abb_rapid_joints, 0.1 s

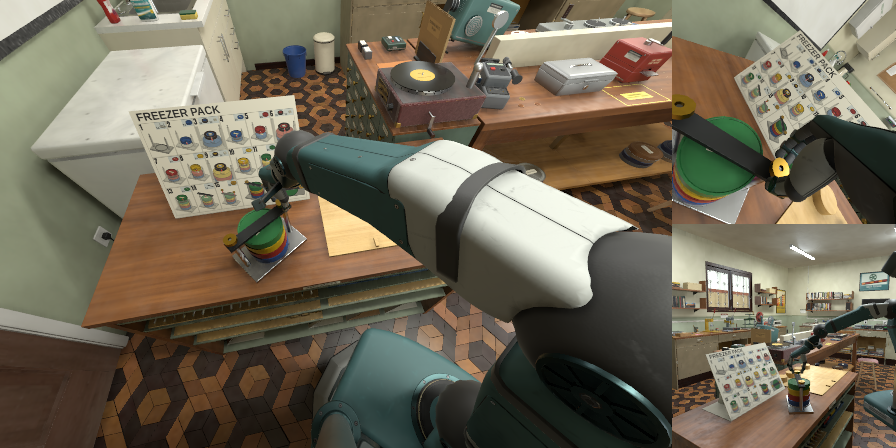R joints -67 10 105 28 0, 256 512 971, 0 0 -100, 39 92 0, 29, tips 14 24 124, 21 67 126, 4 68 126. Torso joints 481. Base. Head 30 56. Camera 2 208 1421, 49 28 -83, 49 -87 0
MoveAbsJ [-67.4,10.0,104.5,28.3,0.3], vmax, fine, tool0;
g_MoveTo 28.6;
Set_thumb [14.3,23.9,124.5];
Set_index [21.0,67.2,126.1];
Set_middle [3.8,67.6,125.5];
Set_torso [481.0];
Set_base [0.0,0.0,0.0];
Set_head [29.7,55.9];

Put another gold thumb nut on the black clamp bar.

MoveAbsJ [-67.5,10.0,104.5,28.3,0.4], vmax, fine, tool0;
g_MoveTo 38.5;
Set_thumb [15.2,19.5,124.0];
Set_index [21.0,74.2,125.3];
Set_middle [3.8,73.5,125.1];
Set_base [0.0,0.1,0.0];
